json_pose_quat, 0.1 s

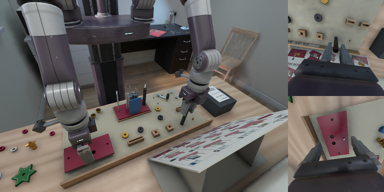R 531 -235 66, 0 0 -100, -100 2 0, 94. L 562 166 99, 0 0 -100, 2 100 0, 28. Base. Camera 815 -184 497, -67 37 -65, 44 90 5
{"right": {"position": [0.531, -0.235, 0.066], "rotation": [0.001, 0.701, -0.714, 0.001], "gripper": 0.094}, "left": {"position": [0.562, 0.166, 0.099], "rotation": [0.000, -0.009, -1.000, 0.001], "gripper": 0.028}, "base": [0.000, 0.000, 0.000]}

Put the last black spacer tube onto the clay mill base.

{"left": {"gripper": 0.000}}
